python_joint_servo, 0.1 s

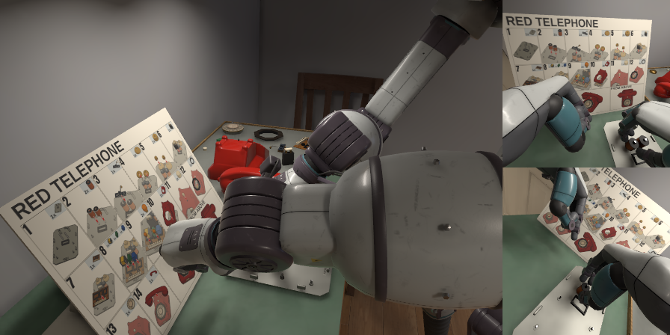R joints 45 12 -44 100 -8 -95 62, 705 -5 45, 5 -2 -100, 93 -37 5, 21, tips 21 36 153, 34 76 155, 10 80 154. L joints 81 32 -77 66 104 -48 -1, 820 55 89, -34 -42 -84, -85 52 9, 0, tips 30 -53 101, 26 -59 153, 8 -54 93. Torso joints 523. Base. Camera 924 523 503, -31 -84 -44, -94 34 1
right.servo_j([0.788, 0.203, -0.765, 1.737, -0.139, -1.654, 1.083])
right.gripper.move(0.021)
right.move_thumb(0.021, 0.036, 0.153)
right.move_index(0.034, 0.076, 0.155)
right.move_middle(0.010, 0.080, 0.154)
left.servo_j([1.419, 0.556, -1.350, 1.155, 1.817, -0.841, -0.020])
left.gripper.move(0.000)
left.move_thumb(0.030, -0.053, 0.101)
left.move_index(0.026, -0.059, 0.153)
left.move_middle(0.008, -0.054, 0.093)
torso.move(0.523)
base.move(0.000, 0.000, 0.000)

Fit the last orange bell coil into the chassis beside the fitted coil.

right.servo_j([0.798, 0.201, -0.757, 1.758, -0.134, -1.682, 1.070])
right.move_thumb(0.022, 0.037, 0.153)
right.move_index(0.034, 0.078, 0.155)
left.move_thumb(0.030, -0.055, 0.100)
left.move_index(0.025, -0.061, 0.154)
